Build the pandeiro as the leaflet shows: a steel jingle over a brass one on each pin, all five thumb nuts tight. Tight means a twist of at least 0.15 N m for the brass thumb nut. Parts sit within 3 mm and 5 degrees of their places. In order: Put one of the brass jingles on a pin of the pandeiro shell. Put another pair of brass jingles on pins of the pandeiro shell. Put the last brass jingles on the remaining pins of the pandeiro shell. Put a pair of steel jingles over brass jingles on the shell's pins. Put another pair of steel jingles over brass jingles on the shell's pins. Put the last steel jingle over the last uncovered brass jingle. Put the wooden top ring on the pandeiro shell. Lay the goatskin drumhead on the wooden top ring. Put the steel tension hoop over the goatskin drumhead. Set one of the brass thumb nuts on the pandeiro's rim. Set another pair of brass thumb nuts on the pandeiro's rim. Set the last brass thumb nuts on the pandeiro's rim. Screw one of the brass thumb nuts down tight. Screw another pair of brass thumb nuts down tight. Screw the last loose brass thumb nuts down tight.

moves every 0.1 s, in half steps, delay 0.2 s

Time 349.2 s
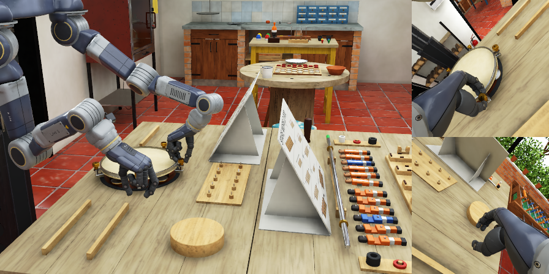C519 R452628514500600500600500491031t515524625i523570625m506570625r490540566l479539560e369613551 L474643609500600500595500467018t513470624i525438625m506435626r490457556l478458551e439582642

L498500500500390500500r500502506l501503504
L496498503500388500500r500501504l500501504
L496498503500388500500t501500500
L498498502500388500500r500500502l500500502
L498500500500390500500
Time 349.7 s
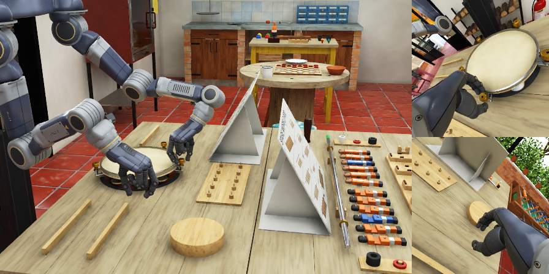C519 R452628514500600500600500491031t515524625i523570625m506570625r490540566l479539560e369613551 L474643609500600500580500559026t514474624i524433625m506432626r490459561l478460555e427595655

L496500501500390500500r500500502l501500502
L496498501500388500500r500500502
L498498498500388500500r500500502l501500502
L498500498500390500500r500500502
L498500498500392500500
